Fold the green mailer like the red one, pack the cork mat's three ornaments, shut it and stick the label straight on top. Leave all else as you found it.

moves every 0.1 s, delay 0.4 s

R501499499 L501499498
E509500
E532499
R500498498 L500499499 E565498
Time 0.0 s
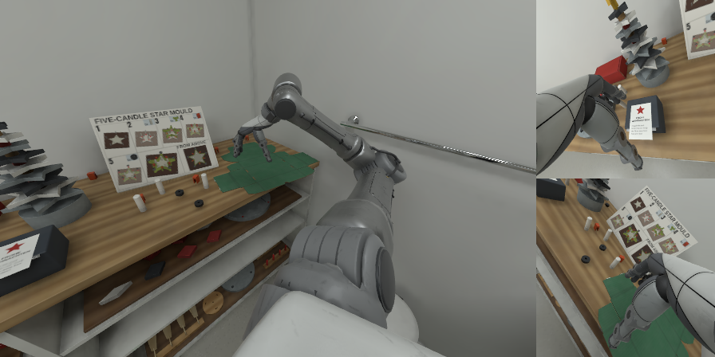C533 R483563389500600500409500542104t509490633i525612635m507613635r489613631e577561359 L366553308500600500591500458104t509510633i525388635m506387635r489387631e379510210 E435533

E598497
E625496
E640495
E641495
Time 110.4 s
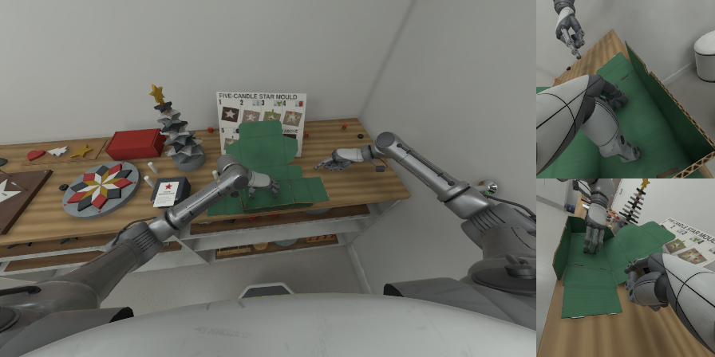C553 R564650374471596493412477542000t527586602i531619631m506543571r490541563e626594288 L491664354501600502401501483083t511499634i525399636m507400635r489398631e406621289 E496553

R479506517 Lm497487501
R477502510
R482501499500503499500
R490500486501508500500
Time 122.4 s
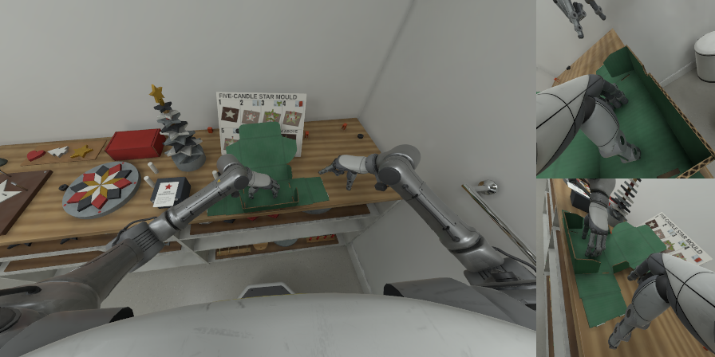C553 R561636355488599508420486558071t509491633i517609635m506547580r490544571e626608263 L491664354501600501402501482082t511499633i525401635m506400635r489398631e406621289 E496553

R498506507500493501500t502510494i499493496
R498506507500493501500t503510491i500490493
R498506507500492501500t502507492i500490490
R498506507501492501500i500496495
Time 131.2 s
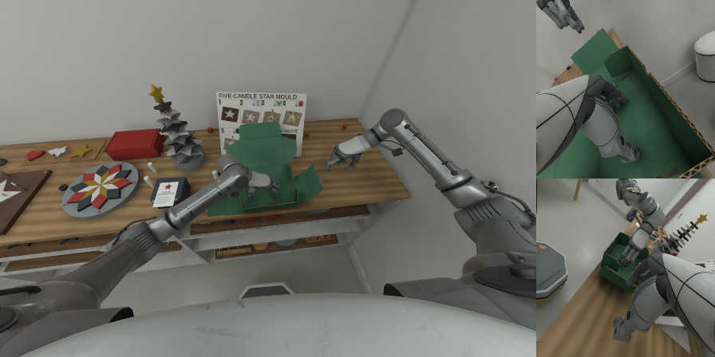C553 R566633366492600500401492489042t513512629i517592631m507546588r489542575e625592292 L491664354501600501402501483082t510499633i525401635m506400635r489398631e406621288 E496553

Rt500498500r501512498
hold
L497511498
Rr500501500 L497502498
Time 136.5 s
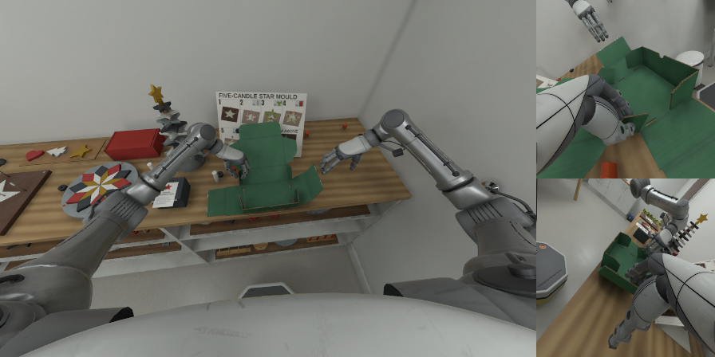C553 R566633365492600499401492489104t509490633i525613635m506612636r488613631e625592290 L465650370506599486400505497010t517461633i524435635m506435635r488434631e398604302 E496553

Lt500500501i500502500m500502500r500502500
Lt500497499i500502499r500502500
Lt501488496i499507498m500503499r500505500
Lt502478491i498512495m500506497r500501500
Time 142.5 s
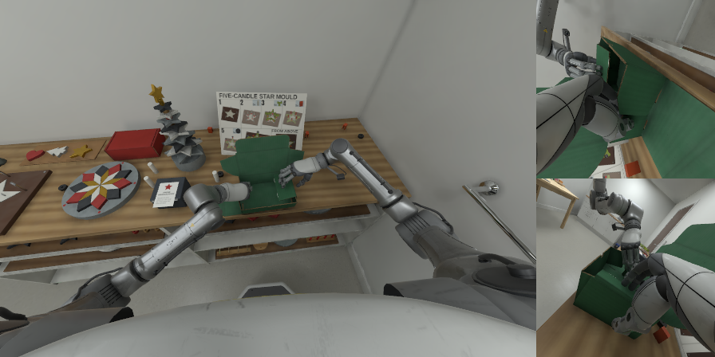C553 R520652360464593494408463484061t512512634i525588635m506589635r489587631e601614293 L468656356494572569400497494000t518455632i524441635m506442634r489445631e392628255 E496553

R502516499500500490500t501504500i500499500 Lt497474487
R502517499500500489500t501506500i500498500m500500501r500499500 Lt497474488
R502518498500500488500t500503500i500498501m500500501r500499500 Lt497474488
R502519498501500488500t501504500m500500501r500499500 Lt496474487
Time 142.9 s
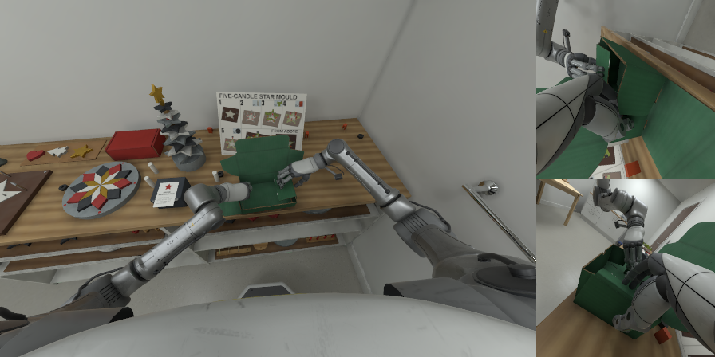C553 R520653360467594495407466482059t513516634i525591635m506593635r489587631e601613295 L468656357494572569400497494000t518455632i524441635m506442634r489445631e392628256 E496553

R502520498501500487500t501506500i499496501m500499501r500500501 Lt496474487
R502520498500500486500t501509500i499497501m500499501 Lt496474487
R503521497500500485500t501506500m500499501r500499501 Lt496474487
R503522497501500485500t499501499i499491501m500495501r500498501 Lt496474487
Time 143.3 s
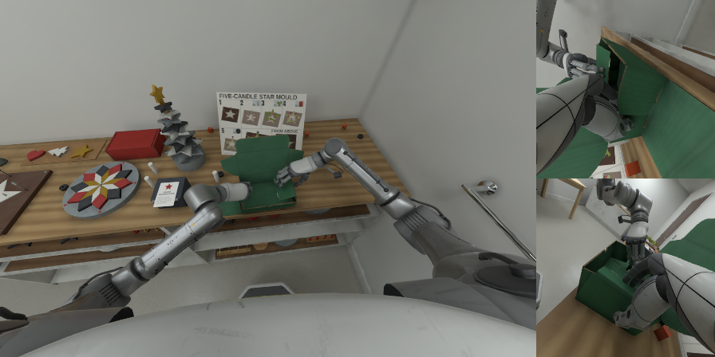C553 R520653361474596497405473482059t514522634i525596634m507599635r489591631e601612297 L468656357494572569400497494000t518455632i524441635m506442634r489445631e392628257 E496553

R502522497500500486500t499499499r500498501 Lt496474487
R502523497500500486500t499498499 Lt496474487
R503523497500500486500t499499500 Lt496474487
R503524497501500486500t499500500 Lt496474487
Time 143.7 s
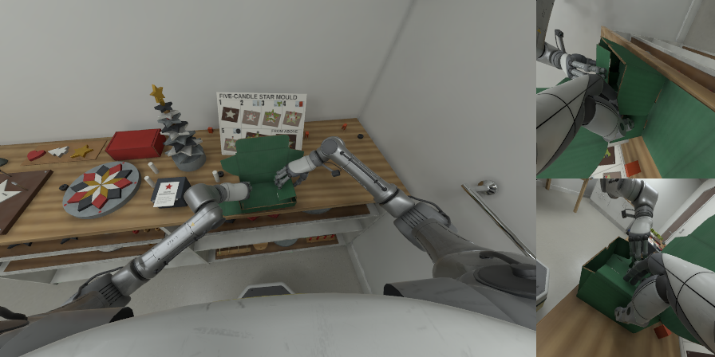C553 R521653362481598499404481481057t515530634i525601634m507604634r489596631e601611299 L468656357494572569400497494000t518455632i524441635m506442634r489445631e392628257 E496553

R503524497501500486500t499500500 Lt495474487
R504525497500500486500t499500500 Lt495474487
R505524497500500487500t499501500i500489502 Lt495474487
R506523497500500489500t499502499i500488501 Lt495474487
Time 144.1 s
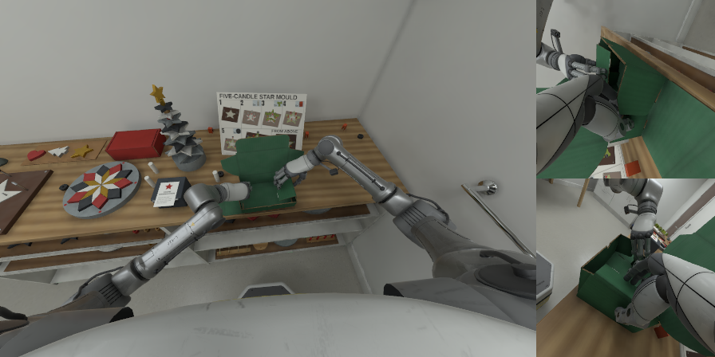C553 R520653362486599499403486480058t515528633i525601634m507603633r489596631e601610300 L468656357494572569400497494000t518455632i524441635m506442634r489445631e392628257 E496553

R507521497499500494500t499504499i500487501 Lt495474487
R508519498498500498500t500504499i500486501m500492502 Lt495474488
R509517498497500500500t500505499 Lt495474488
R508515498498500499500t499499500i500488501m500493502r500498501 Lt495474488
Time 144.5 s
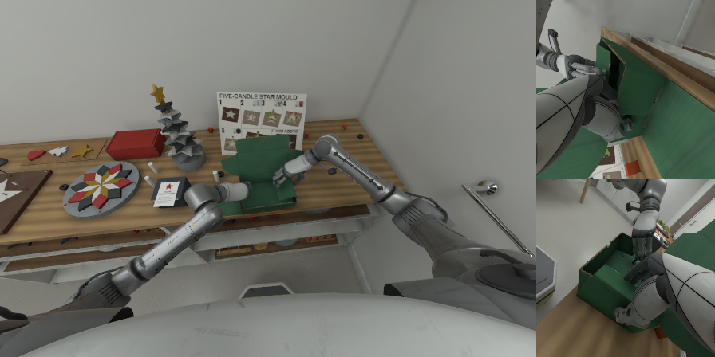C553 R520653361490600500402490480059t515528633i524602634m507604633r489597631e600610301 L468656357494572569400498494000t518455632i524441635m506442634r489445631e393628257 E496553

R506515498499500494500t499498501i500489502m500493502r500498500 Lt495474487
R504515497500499488500t499498501r500498500 Lt495474487
R504517497502499483500t499499500 Lt494474487
R503519497502500482500t499500500 Lt494474487
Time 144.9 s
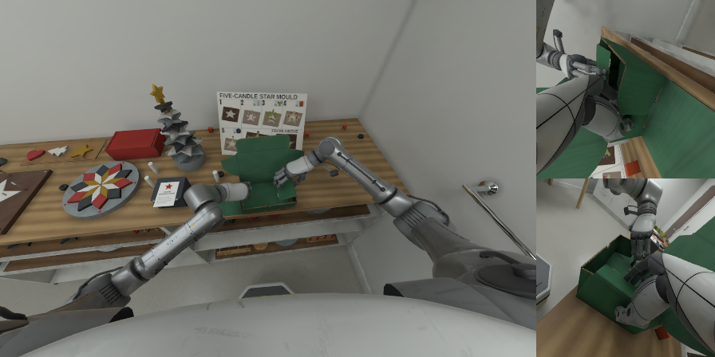C553 R520653361484599499403484480058t515529633i524602634m507604633r489597631e601611299 L468656357494572569400498494000t518455632i524441635m506442634r489445631e393628257 E496553

R504521497501500485500t499500500 Lt494474487
Rt499501499i500488501r500498501 Lt494474487
Rt499502499i500487501r500498501 Lt494475487
Rt499503499m500492502 Lt494475487
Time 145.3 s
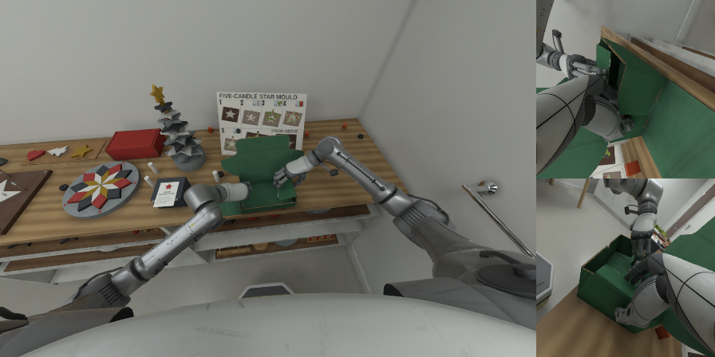C553 R520653361487599500403487480060t515528633i524603634m507605633r489598631e601610300 L468656357494572569400497494000t518455632i524441635m506442634r489445631e392628257 E496553

Rt499504500i500486502 Lt494475488
Rt500505499 Lt494475488m501504498
Rt500506499i500485502m500492503r500497500 Lt493475488
Rt500507498i500484501 Lt493475488
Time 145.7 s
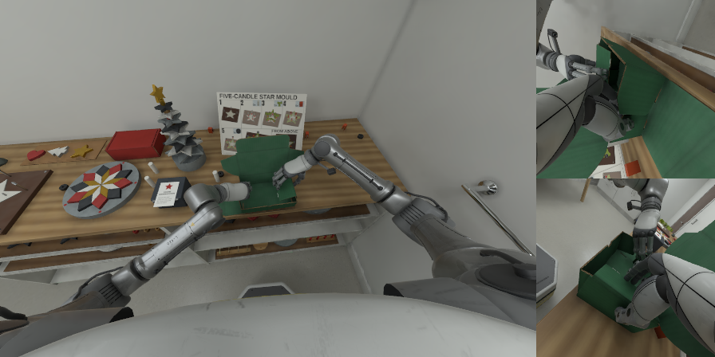C553 R519653361491600501402492480058t515529633i524602634m507604633r489597631e600610301 L468656357494572569400497494000t518455632i524441635m506442634r489445631e393628257 E496553

R506520497500500491500t500508498m500491502 Lt493475487m500503498
R505518497t500509498i500483501 Lt495484494i499514494m500502499r500502499
R505516497500500492500t500510497i500483501m500490502r500496501 Lt499497499i500502499m500501500r500501500
R504513497500500493500t500511497i500482501 L501499500t500501500i499499500m500499500r500499500
R504511497500500494500t500511497 L501499500i499499500
R503510497t500510498i500483501r500497500 L501498500
Rt500510498i500484501
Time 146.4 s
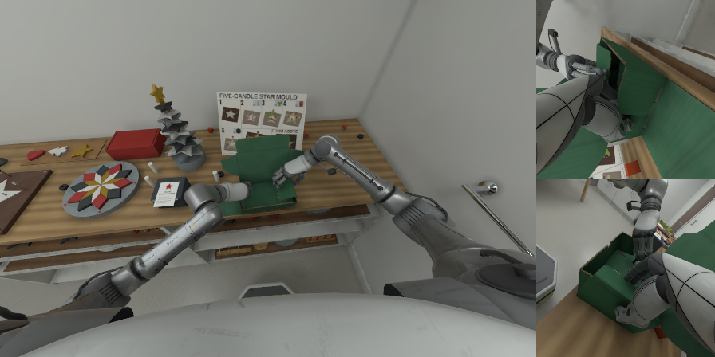C553 R519653361491600500402491480057t515530633i524601634m507604633r489597631e600610301 L468656357494572569400498494000t518455632i524441635m507442634r489445631e393628257 E496553

R504510498t500509498i500485501m500492502 L501493498t500502500i500497500m500497500r500497500
Rt500508498i500486501 L501480495t499508501i500492500m500492501r500491500e500500501
Rt500508498i500487501m500493502r500498500 L502469492t499505501i500496500m500496501r500494500e499498503
Rt500507498 L502465490t499506501i500495501m500494501r500491500e497496506
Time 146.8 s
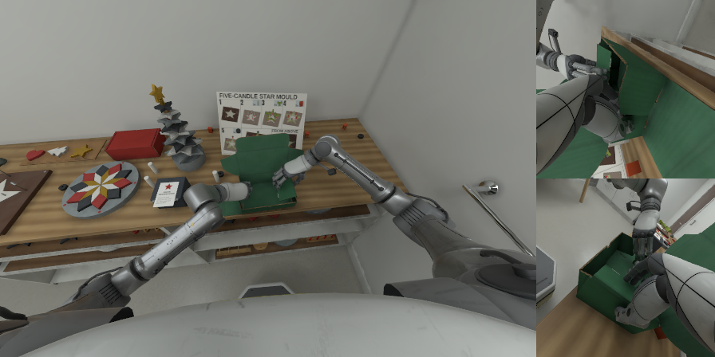C553 R519652360490600500402491480056t515529633i524600634m507603633r489596631e601610300 L468656357494572569400497494001t517457633i524439635m507441634r489444631e392628256 E496553

Rt500508498i500486501 L501469492499498498500i501498500m499497500e496496506
Rt500509498m500492502 L497483495495495494500t499507500i501494500m499493500r500492500e498499502
Rt500511498i500485501r500497500 L494494498491493490500t499503500i501498500m500498500r500497500e499501498
Rt500512497i500484500 L493498499489492488500t499505500i500496500m500496500r500496500e500501495
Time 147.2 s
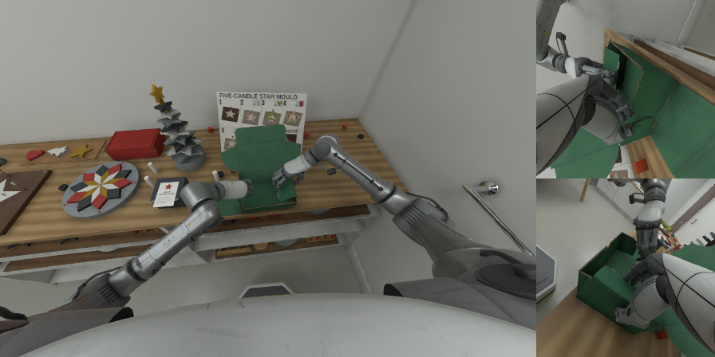C553 R519652360491600500402491480057t515528633i524600635m507602633r489595631e601610300 L468648355494572569400498494012t516463633i524433635m507435635r489437631e392628257 E496553

Rt500511497 L492498499489492488500
Rt500511497i500485500 L492498498490492488500t499506500i500494500m500494500r500494500
Rt500510498 L492498498490492488500t500503500i500497500m500497500r500498500
Rt500509498i500486501 L493498499490492488500t499505500i500495500m500495500r500495500
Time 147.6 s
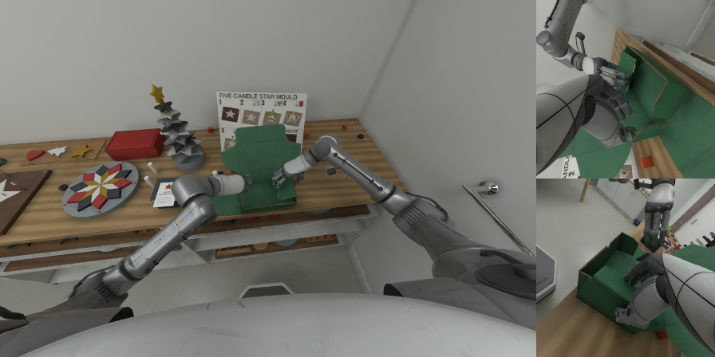C553 R519652360491600500402491480057t515528633i524600635m507602634r489595631e600610300 L467640352496577564401505488023t515469634i525429635m506430635r488429631e391627257 E496553

Rt500509498m500493502 L493499499490492488500i500498500m500498500r500498500
Rt500508498i500487501 L492499498490492489500t499506500i500495500m500495500r500494500
Rt500508498 L492499498490492489500t500503500i500497500m500497500r500497500
Rt500509498 L492499498490491488500t499505500i500495500m500495500r500495500
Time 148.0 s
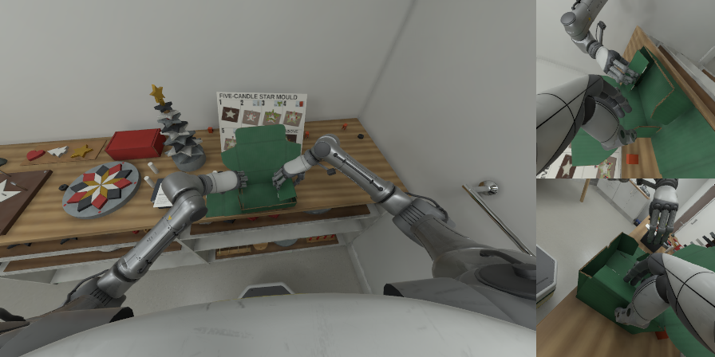C553 R519652360491600500402491480057t515528633i524599635m506602633r489594631e601610300 L464640351504586551405520474032t515473634i525424635m507425635r488424631e390627254 E496553

Rt500510498i500486501 L492499498489491488500t500502500i500498500m500498500r500498500
Rt500510498 L492499498490492488500t499505500i500495500m500495500r500495500
Rt500510497 L492499499490492488500t500502500i500498500m500498500r500498500e504504493
Rt500510497 L492500498490492488500t499505500i500495500m500495500r500495500
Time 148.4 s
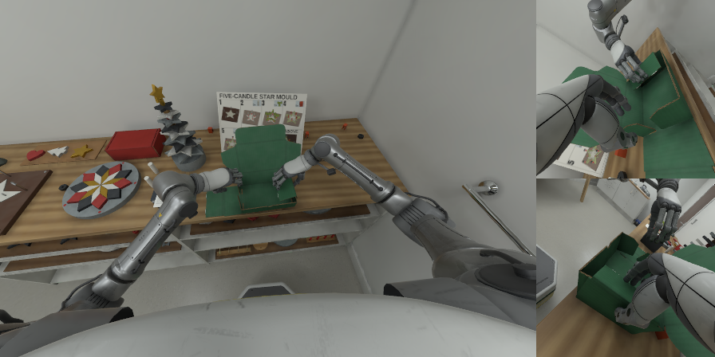C553 R519652360491600500402491480057t515528633i524599635m506602634r489594631e601610300 L461639350515591538414531460042t514478634i525420635m507420635r488419631e390628251 E496553

Rt500510497i500485500 L493500498490492489500t500502500i500498500m500498500r500498500
Rt500512497i500484500m500492501r500497500 L494501499490492489500t499505500i500495500m500495500r500495500
Rt500513497 L494502499489492488500t500502500i500498500m500498500r500498500
Rt500513497 L494503499490492488500t499505500i500495500m500495500r500495500
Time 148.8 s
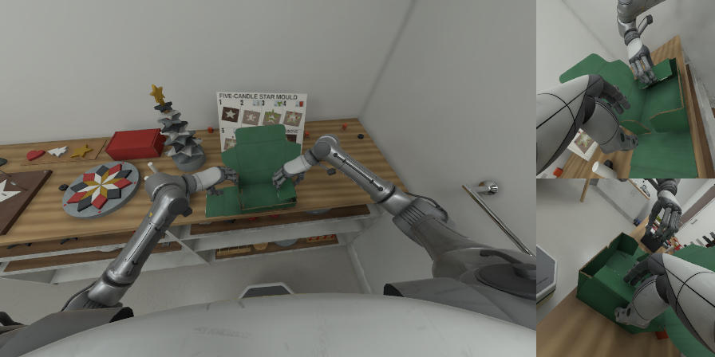C553 R519652360491600500402491480057t515528633i524599635m506602634r489594631e601610300 L457639349528592527426538444051t513483634i525415635m507416635r488415631e391629248 E496553

Rt500511497 L495503499490492489500t500502500i500498500m500498500r500498500
Rt500510498i500486501 L496504498490492489500t499505500i500495500m500496500r500496500
Rt500509498m500493502 L497505499490492488500t500502500i500498500m500498500r500499500
Rt500509498 L497505499490492488500t499505500i500496500m500495500r500496500
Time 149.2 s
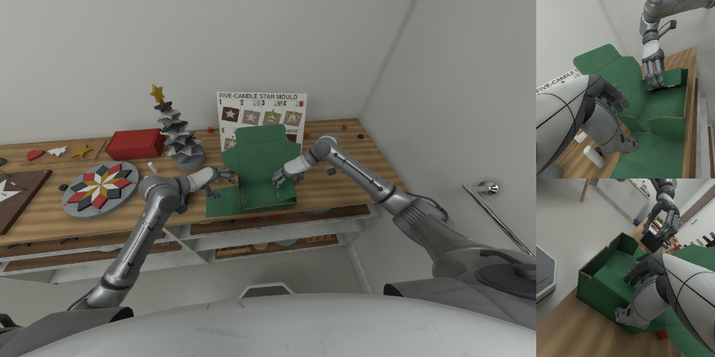C553 R519652360491600500402491480056t515528633i524599635m506602634r489594631e601610300 L455639348541590516441540430059t512487634i525411635m507411635r488411631e393630244 E496553

Rt500509498 L497506499490492488500t500502500i500499500m500498500r500498500
Rt500510497 L498507499490492488500t499504500i500496500m500496500r500495500e514506493
Rt500511497 L499507499490492489500t500502500i500498500m500498500r500498500
Rt500511497i500485500 L499508500490492489500t499505500i500495500m500495500r500495500
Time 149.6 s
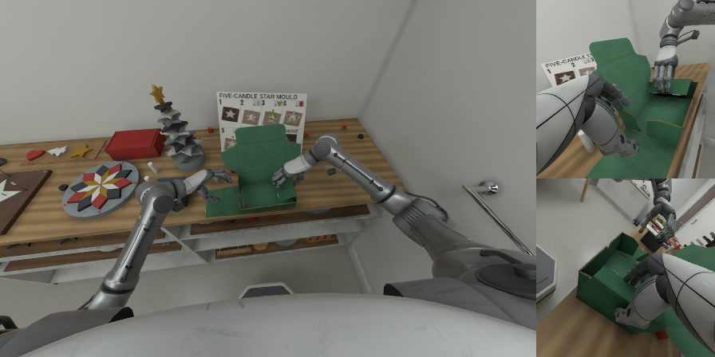C553 R519652360491600500402491480057t515528633i524599635m506602634r489594631e601610300 L453641347555583509457537418067t512491634i525406635m507408635r488407631e395632241 E496553

Rt500513497i500484500m500492501r500497500 L500509499489492488500t500502500i500498500m500498500r500498500
Rt500513497 L501509500490491488500t499504500i500495500m500496500r500495500
Rt500512497 L501510500490491489500t500502500i500498500m500498500r501498500
R505511498500500495500t500511497i500485500 L502510499490492489500t499505500i500495500m500495500r501495500
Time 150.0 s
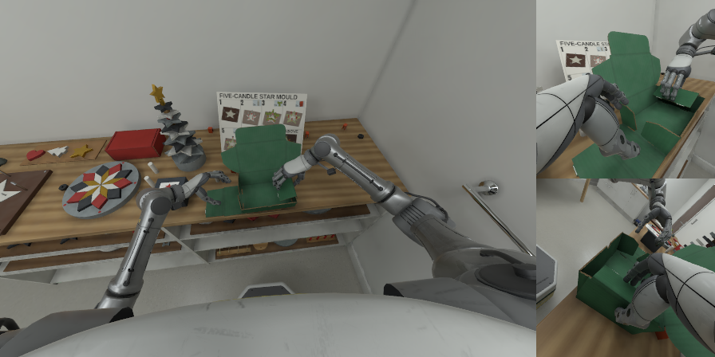C553 R519652360491600500402491480056t515528633i524599635m506602634r489594631e601610300 L452643346568573504473530409075t511494634i525403635m507404635r488403631e400634237 E496553

Rt500510498i500486501m500493502 L503510500490492488500t500502500i500498500m500498500r500498500
Rt500510498 L504511501490492488500t499505500i500495500m500495500r500495500
Rt500509498i500487501 L506513503491493490500t500502500i500498500m500497500r500498500
Rt500510498i500486500 L512514507493494492500t499505500i500495500m500495500r500495500
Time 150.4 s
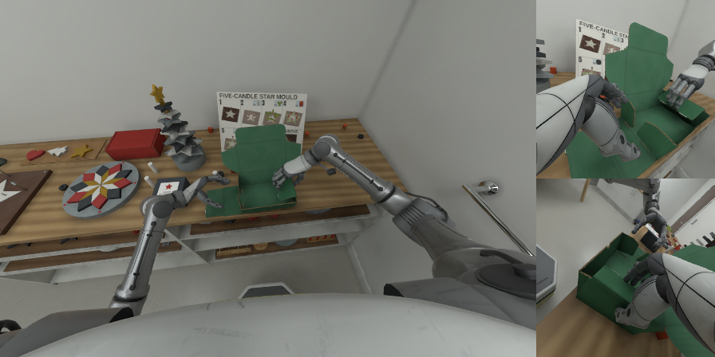C553 R519652360491600500402491480056t515528633i524599635m506601634r489593631e601610300 L453647346580560503490519402083t511498634i525399635m507400635r488399631e406637234 E496553

Rt500511497i500485500 L515512508495496495500t499507499i500495499m500493500r500493500
Rt500512497 L510506505i500495499
Rt500511497 Lr500496500
Rt500511497
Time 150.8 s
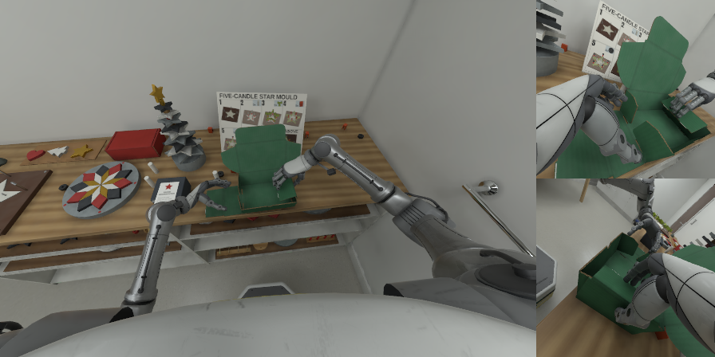C553 R519652360491600501402491480057t515528633i524599635m506602634r489593631e601610300 L454651347588546505503505400093t510503634i525394635m507395635r489394631e412638232 E496553

Rt500511498 L501500500500500500500
Rt500511498i500486501 L501500500i500499500
Rt500511498 Lt499506498i500492497m499495498r500499499
Rt500511497 Lt498516492i500481489m499485492r500491495
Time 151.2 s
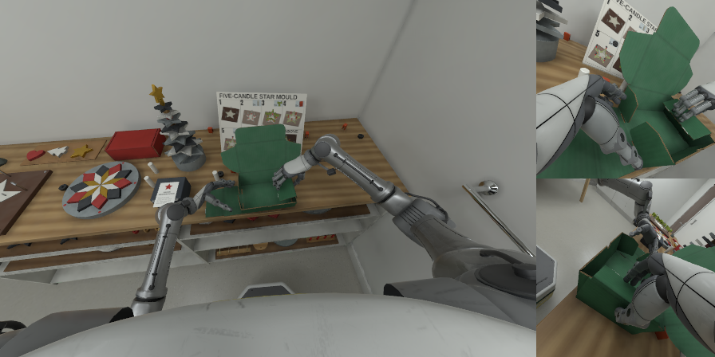C553 R519652360491600501402491480056t515528633i524599635m506601634r489593631e600610300 L458654349590542506507500400104t509510633i525388634m507388635r489387631e417639233 E496553

Rt500510497 Lt497523486i500475482m500477484r500483489
Rt500510497 Lt498522485i499480483m500478482r500477483
Rt500510497 Lt499513489i500488487m500487488r500480483
Rt500510498 Lm500492492
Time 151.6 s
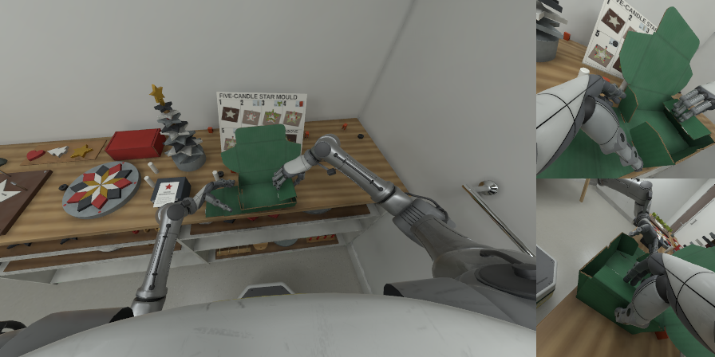C553 R519652360491600501402491480056t515528633i524599635m506602634r489593631e600610300 L458654349590542506507500400104t508514632i525383633m507385634r489386631e417639233 E496553

Rt500510498 Lr500494494
Rt500510498 Li500499499
Rt500512497i500485500m500492501 L504501502499500500500t500501499m500499499
Rt500512497 L511504508497501500500e495499512
